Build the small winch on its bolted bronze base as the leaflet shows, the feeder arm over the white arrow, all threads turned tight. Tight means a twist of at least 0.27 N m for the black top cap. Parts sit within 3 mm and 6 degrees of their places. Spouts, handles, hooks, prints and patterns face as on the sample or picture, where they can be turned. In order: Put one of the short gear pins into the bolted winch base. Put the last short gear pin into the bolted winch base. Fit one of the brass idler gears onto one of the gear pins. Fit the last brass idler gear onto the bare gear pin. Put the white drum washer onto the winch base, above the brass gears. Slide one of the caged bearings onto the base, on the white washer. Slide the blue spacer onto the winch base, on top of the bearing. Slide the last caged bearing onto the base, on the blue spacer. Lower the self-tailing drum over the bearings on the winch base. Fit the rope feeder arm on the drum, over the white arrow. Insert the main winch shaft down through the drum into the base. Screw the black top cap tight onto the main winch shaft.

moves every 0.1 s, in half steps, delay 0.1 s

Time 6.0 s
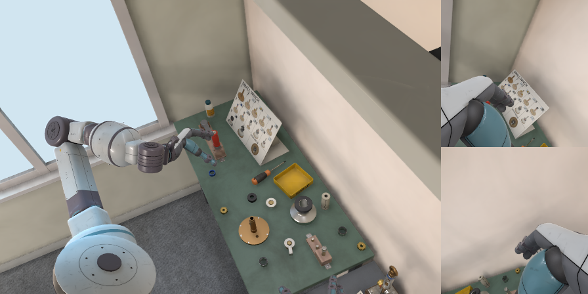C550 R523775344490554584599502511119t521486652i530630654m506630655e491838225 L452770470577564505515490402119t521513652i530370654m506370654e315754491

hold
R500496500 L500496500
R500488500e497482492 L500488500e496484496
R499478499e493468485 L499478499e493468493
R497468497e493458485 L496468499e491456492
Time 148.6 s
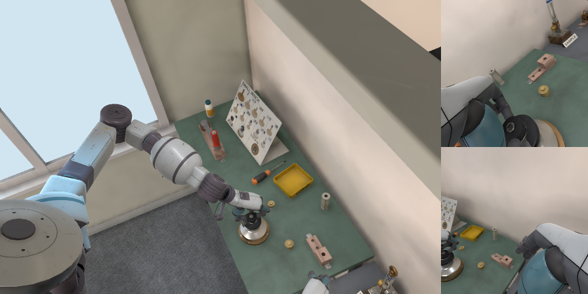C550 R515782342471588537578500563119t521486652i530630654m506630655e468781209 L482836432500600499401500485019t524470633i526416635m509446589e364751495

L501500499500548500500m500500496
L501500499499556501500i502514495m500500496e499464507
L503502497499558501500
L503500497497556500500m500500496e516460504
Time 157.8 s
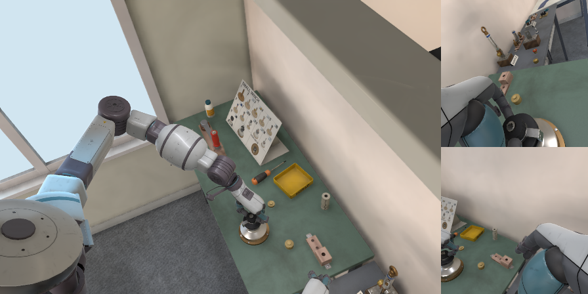C550 R515782342471588537578500563119t521486652i530630654m506630655e468781209 L483836432500600500418500557017t524469633i527416635m509446582e368742496

L503500497500556500500m500499498e524522492
L501500496499562501500e525546488
L501500496499568501500m500498498
L500500494500572500500
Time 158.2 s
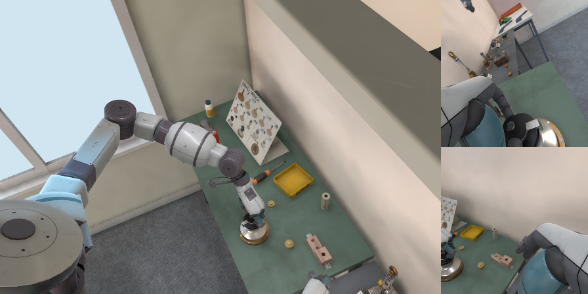C550 R515782342471588537578500563119t521486652i530630654m506630655e468781209 L484836432500600500451500587018t524469633i527416635m509445579e373749494

L500500494501576501500
L500500494501576501500e572514474
L500500494501576501500
L497500494501576501500e574504471
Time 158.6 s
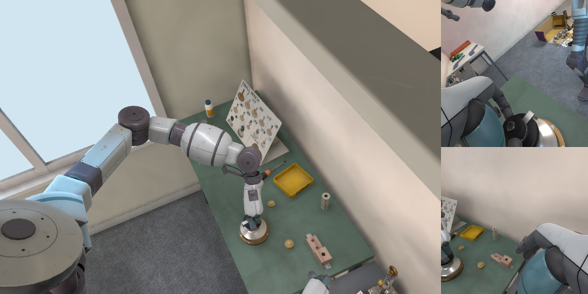C550 R515782342471588537578500563119t521486652i530630654m506630655e468781209 L484836431500600500505500600018t524469633i527416635m509444578e387753489

L496500496500576503500t503480492i503520491
L496500496501578501500t503478491i503522489e574496469
L496500496503578500500
L496500496503576500500e566484469
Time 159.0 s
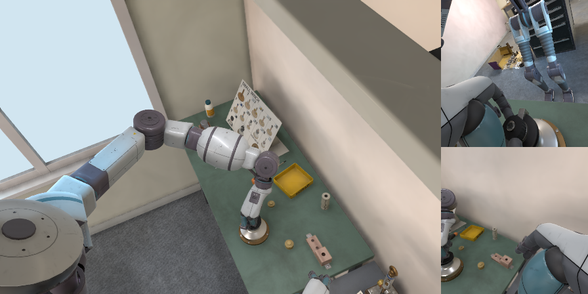C550 R515782342471588537578500563119t521486652i530630654m506630655e468781209 L483836430501600499558500581019t525469633i526416635m509444578e401753483

L494500497503576503500e563476469
L496500499504576501500
L494500500503576500500e546484475
L494500500503576500500
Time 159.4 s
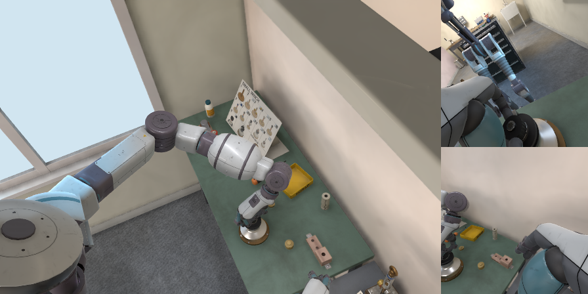C550 R515782342471588537578500563119t521486652i530630654m506630655e468781209 L482837429501600499593500537019t525469633i525416635m509444578e413749477

L494500500503576500500
L494500503503576500500e534470482
L494498503503572500500e528458488
L497498503503558500500e524454490
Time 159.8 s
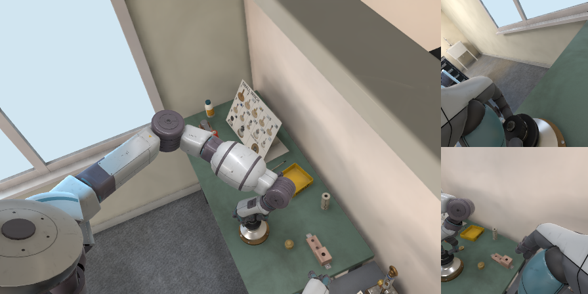C550 R515782342471588537578500563119t521486652i530630654m506630655e468781209 L481837429500600499598500482019t525469633i525416635m509444578e419743473

L497498503503540500500e520454491
L499498501501520499500i504521490
L500498503t501482493i503518492
Lt501486495i503514494m500500499
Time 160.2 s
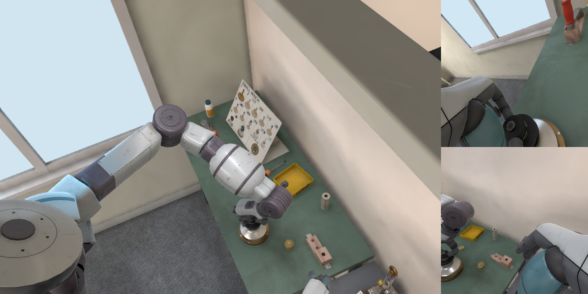C550 R515782342471588537578500563119t521486652i530630654m506630655e468781209 L481837429500600499593500464019t525469633i525416635m509444578e421738472

Lt501489496i502511496
Lt500493498i501507498
Lt500499500i500502500m500500501
L502498504t500501500i500501500m500500501
Li500500499
Lt500501499
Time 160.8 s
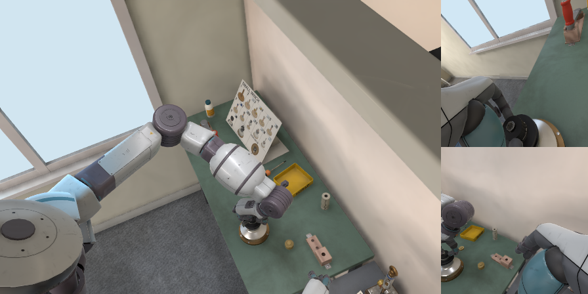C550 R515782342471588537578500563119t521486652i530630654m506630655e468781209 L481836430500600500593500464022t524471634i525414636m509444578e422738472

Lt500501499i500500499
L501500501500490500500t501504499i500497499
L501498501500470500500t500507501i499493499m500501506
L503498500500446500500i499493499m500500507e492510506
L503498500500422500500t500502500i500496500m500500507
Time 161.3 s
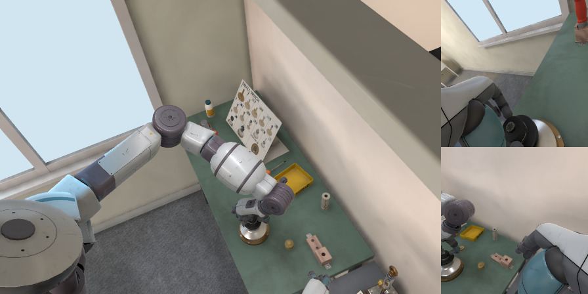C550 R515782342471588537578500563119t521486652i530630654m506630655e468781209 L482836430500600500599500485031t524478634i524408635m509445583e421739473

L503498500500406500500t500499499i500500501m500500507e469520520
L504500501497400500500t500498499i500501500m500501506
L504500501497400500500i500501500m500501505e446516534
L503502503499400499500m500500503
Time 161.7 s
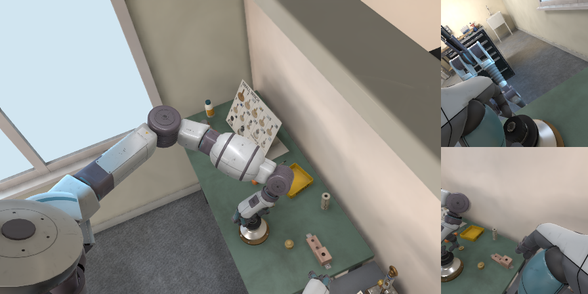C550 R515782342471588537578500563119t521486652i530630654m506630655e468781209 L482836430499600501584500554029t525476633i524407635m509446591e412743478

L504498504499400499500e425508544
L502500504499400499500
L502500504497400497500e408502544
L502500504497398497500
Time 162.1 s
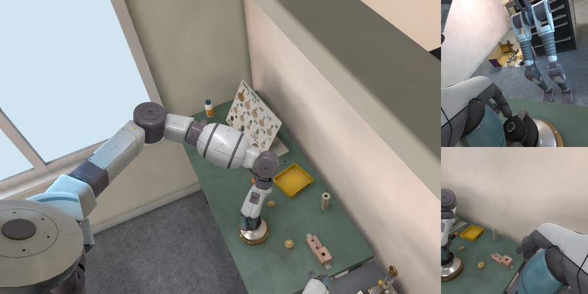C550 R515782342471588537578500563119t521486652i530630654m506630655e468781209 L483836431499600501526499596029t524476633i525408635m509445592e396744487

L499500504497406497500e409490537
L496504502497424497500
L500502500497446497500
L501500499497472497500
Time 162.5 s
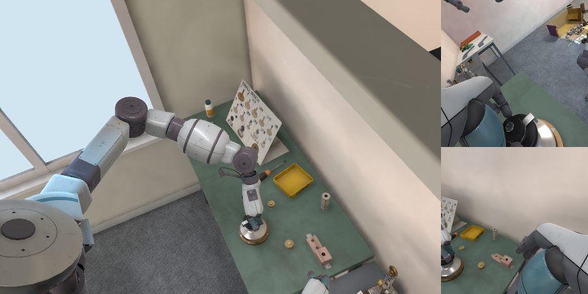C550 R515782342471588537578499563119t521486652i530630654m506630655e468781209 L483836431499600500470500595029t524476633i525408635m509445592e381742493

hold
hold
hold
L501500501501502499500t500498500i500503500
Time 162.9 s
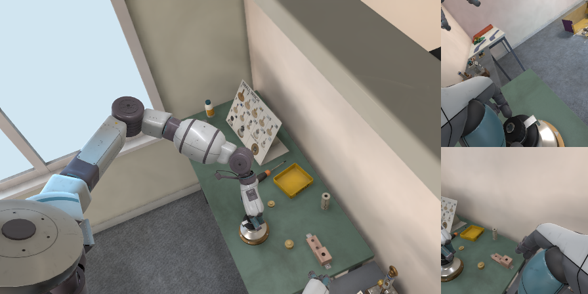C550 R515782342471588537578500563119t521486652i530630654m506630655e468781209 L483836431500600499466501594029t524476633i525408635m509445592e380742493

L503500503t500495500i501505500
Lt500496500
Lt500495500i501505500
Li500505500
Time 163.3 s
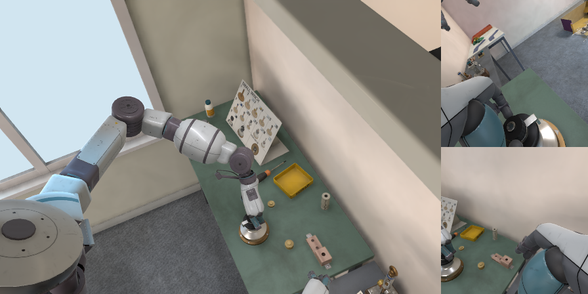C550 R515782342471588537578500563119t521486652i530630654m506630655e468781209 L484836431500600500467500594022t524472633i526413635m509445592e380742493

L500500500500502500500t500502500i500505500
L501500499500516500500t500498499i500503499
L500502497500536500500t501489496i502511495m500501497e532504489
L500502497500556500500t501479493i503518491m500501496
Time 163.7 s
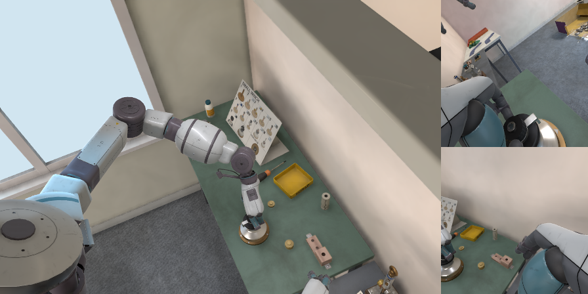C550 R515782342471588537578500563119t521486652i530630654m506630655e468781209 L484836431500600500480500598020t524471633i525415635m509445592e383743492

L501500496501570501500t502478492i504520490
L498500496501576501500t502477492i504522490m500500496e573506470
L498500496501578501500i504522491m500500496
L497500494501578501500t503478492m500500496e574498466
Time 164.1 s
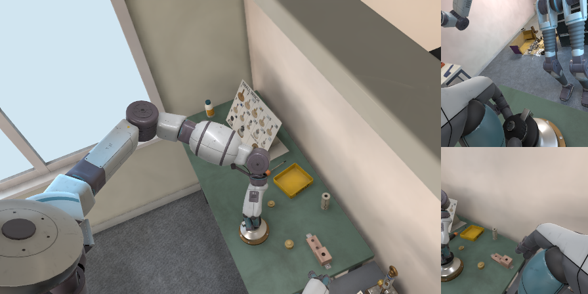C550 R515782342471588537578500563119t521486652i530630654m506630655e468781209 L484836430501600500534500594017t524469633i525416634m509446586e397745486

L496500496501578501500m500500496
L496500496501578501500e564492465
L496500499503576503500i504522490m500500496
L496500499504576501500e556488468
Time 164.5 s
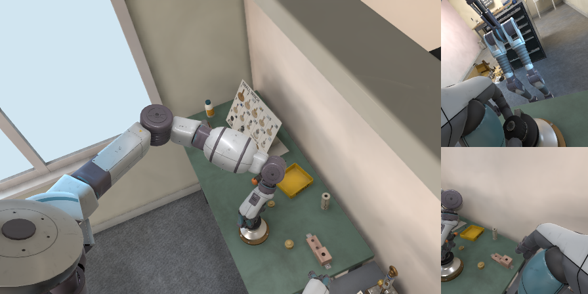C550 R515782342471588537578500563119t521486652i530630654m506630655e468781209 L483836430501600499580500561017t524469633i525416635m509446582e410744479

L496500499503578500500
L494500500501578501500m500499498e540484475
L496500502501574501500
L496500502503562500500
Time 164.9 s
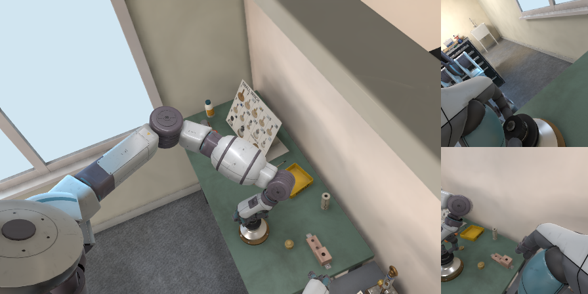C550 R515782342471588537578500563119t521486652i530630654m506630655e468781209 L482836429500600499600500507018t524469633i525416635m509445579e419741474

L497500503501546499500e515484490
L499500501500526500500
hold
hold
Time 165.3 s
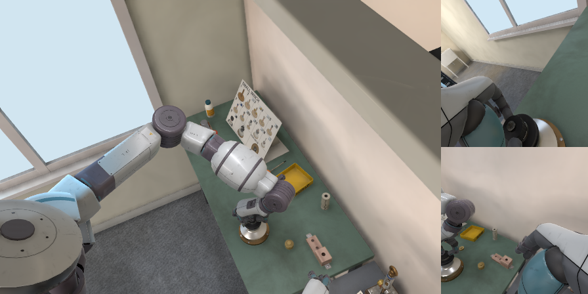C550 R515782342471588537578500563119t521486652i530630654m506630655e468781209 L482836429500600500599500485018t524469633i525416635m509445579e421739473

hold
Lt502483494i503517493m500499500
Lt501494498i501506498m500499500
Lt500501500i500501500m500501500
Li500499500m500501500
Lt500501500
Lt500501500i500500499
Lt500503500i500498500
Lt500507500i499493499m500500504
Lt501508501i499493500m500500507
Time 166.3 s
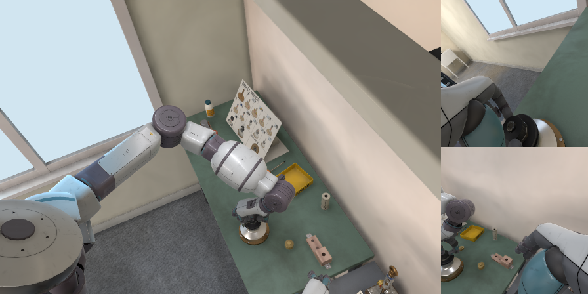C550 R515782342471588537578500563119t521486652i530630654m506630655e468781209 L482836430500600500599500485023t523472634i525412635m509445579e421739473

Lt501504500i500496500m500501510
L500500500500496500500t501499499m500501509
L500498500500482500500t500498499i500501500m500500506
L503498500500464500500m500499504
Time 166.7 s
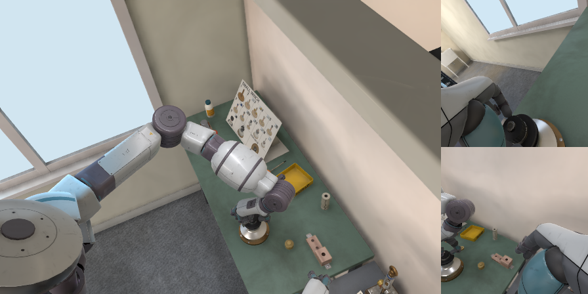C550 R515782342471588537578500563119t521486652i530630654m506630655e468781209 L482836429500600500599500488030t524477633i525407635m509446590e420740473

L503498500500444500500
L503498500500430500500e475512518
L503498500500422500500
L504498501499420499500e458510526
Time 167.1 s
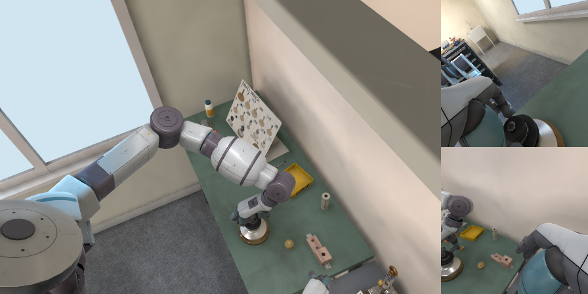C550 R515782342471588537578500563119t521486652i530630654m506630655e468781209 L482836429500600501595500531029t524476633i524408635m509445593e415743476

L504500501499422499500
L504498504499422499500
L502502504499420499500e437508537
L503500503499420499500
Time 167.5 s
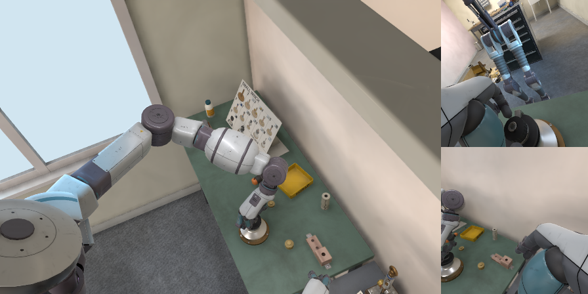C550 R515782342471588537578500563119t521486652i530630654m506630655e468781208 L483836430499600501561500579029t524476633i524408635m509445593e404744483

L501498501499422499500e430498535
L502500504497422497500
L500498506497420497500e422492533
L499500504497420497500
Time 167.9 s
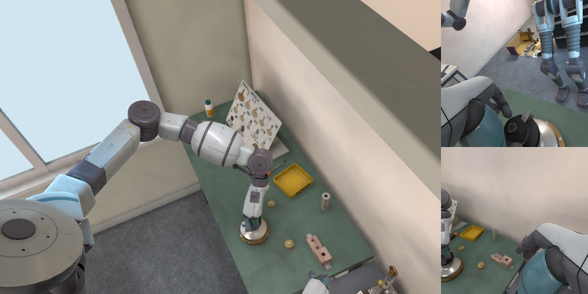C550 R515782342471588537578500563119t521486652i530630654m506630655e468781209 L484836431499600501507499600029t524476633i524408635m509445593e389744490

L500498503500422497500
L497502503500424497500e434478523
L497500503498430496500
L497498503498436496500
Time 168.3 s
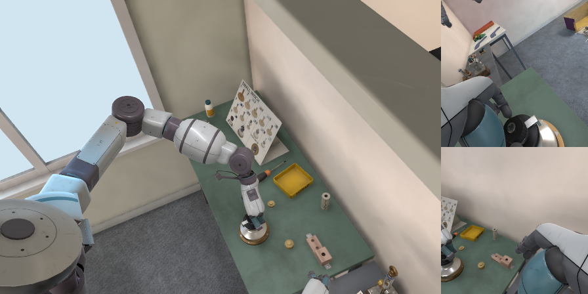C550 R515782342471588537578500563119t521486652i530630654m506630655e468781209 L484836431498600500452499588029t524476633i524408635m509445593e376739494

L496502502500442497500e471470511
L499500501500446497500
L497500500499450499500e472502506
L497500500500452500500e463536504
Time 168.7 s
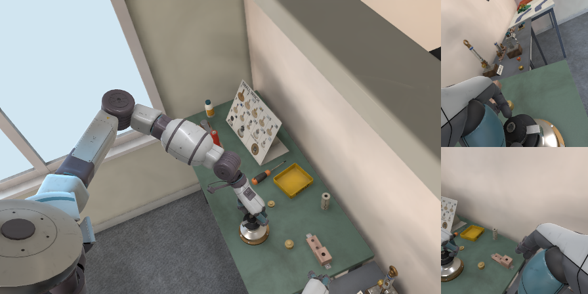C550 R515782342471588537578500563119t521486652i530630654m506630655e468781209 L483836432499600499420500560029t524476633i524408635m509445593e370736496

L496504502501452499500e466546501
L499502501500460497500
L499502499500478497500
L500500500
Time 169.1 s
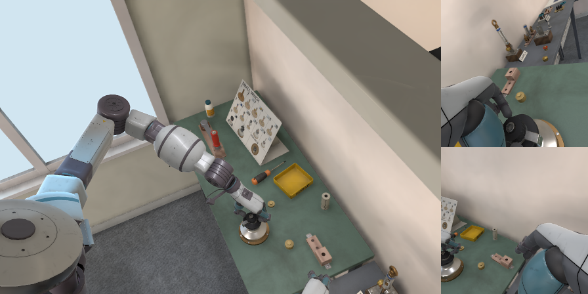C550 R515782342471588537578500563119t521486652i530630654m506630655e468781209 L482836432500600498406500533029t524476633i524408635m509445593e365742496

hold
hold
L500502500t500498500i500502500
L501502501501500501500t500495500i500505500
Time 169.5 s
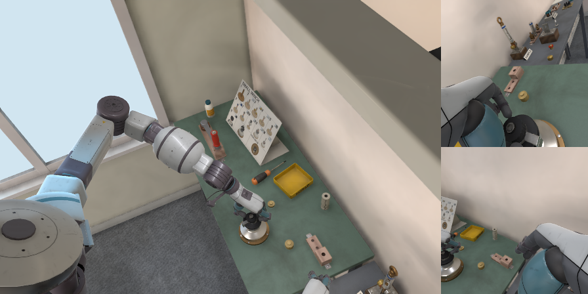C550 R515782342471588537578500563119t521486652i530630654m506630655e468781209 L483836432500600499405501532029t524476633i524408635m509445593e365743496

hold
L500500500t500495500i500505500
Lt500501500i500505500
L500500500500504500500i500505500
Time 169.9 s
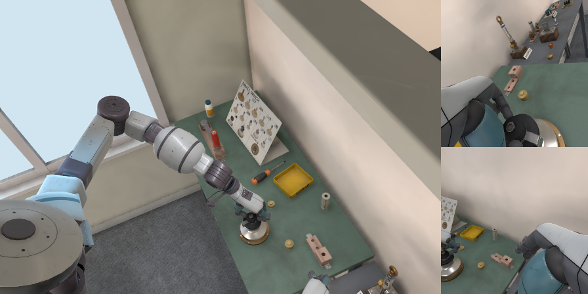C550 R515782342471588537578500563119t521486652i530630654m506630655e468781209 L483836432500600500405500532022t524472633i525414635m509445593e365742496

L500500500500520500500t500501500i500501500
L501502499500538500500t501491498i501507497m500500498
L503500500500548500500t502482495i503515493m500501496e527470498
L501500499499550501500t502477492i504521490
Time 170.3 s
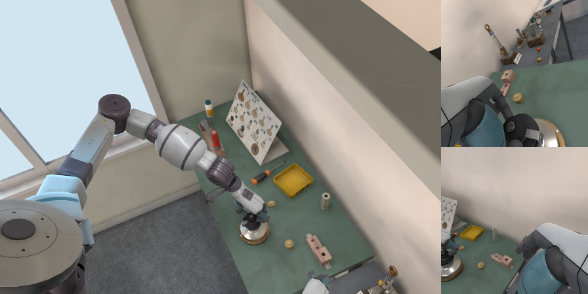C550 R515782342471588537578500563119t521486652i530630654m506630655e468781209 L483836432500600500415500553019t524470633i526416635m509446591e369739496

L503498497499550501500m500500496
L503498497500550500500t502478492i504522490m500500496
L501498496499550499500m500500496
L501498496499540499500m500500496
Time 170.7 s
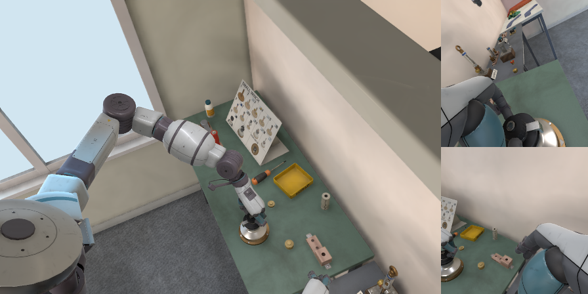C550 R515782342471588537578500563119t521486652i530630654m506630655e468781209 L483836432500600500440500580018t524469633i526416635m509446586e373741495

L500498497499520501500m500500496
hold
Lm500500496
hold
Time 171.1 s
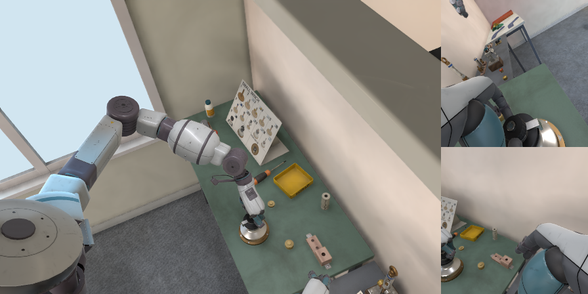C550 R515782342471588537578500563119t521486652i530630654m506630655e468781209 L484836432499600499447500585018t524469633i526416635m509446581e375742494

L500498497501510499500
L500500497501530499500m500498499
L500500497500554500500
L500500494500574503500e562518479
